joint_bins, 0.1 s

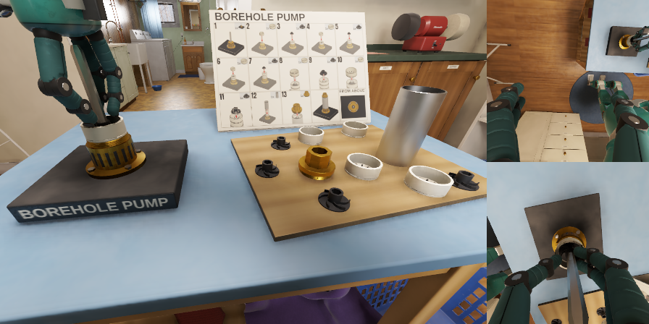R joints 122 13 -87 63 101 -80 82, 493 151 123, 3 2 -100, 99 -13 2, 18, tips 0 -17 145, 12 17 147, -12 18 147. L joints 34 138 0 68 -47 116 -96, 342 509 492, 0 0 -100, 0 -100 0, 126, tips 0 75 145, 12 -74 147, -12 -74 147. Torso joints 415. Base. Head -8 31. Camera 189 -12 208, 85 -11 -52, -13 -99 0

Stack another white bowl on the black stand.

131 130 131 129 130 124 128 100 128 121 128 128 135 128 128 135 128 128 128 128 128 128 128 128 255 128 128 128 128 128 128 128 128 128 128 128 128 128 128 128
